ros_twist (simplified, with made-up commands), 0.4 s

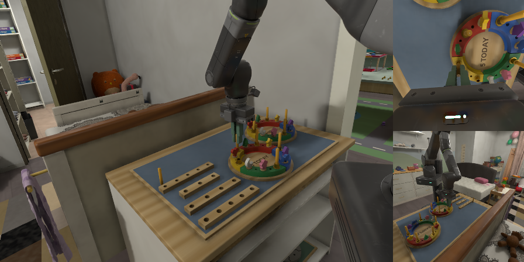R 468 357 82, 0 0 -100, -52 -85 0, 8. Base. Camera -276 232 439, 87 32 -39, 31 -95 -9

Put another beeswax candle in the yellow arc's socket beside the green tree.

twist: {linear: {x: 0.001, y: 0.000, z: 0.006}, angular: {x: 0.00, y: -0.01, z: 0.00}}
gripper: {position: 0.021}
cmd_vel: {linear: {x: 0.000, y: 0.000}, angular: {z: 0.000}}
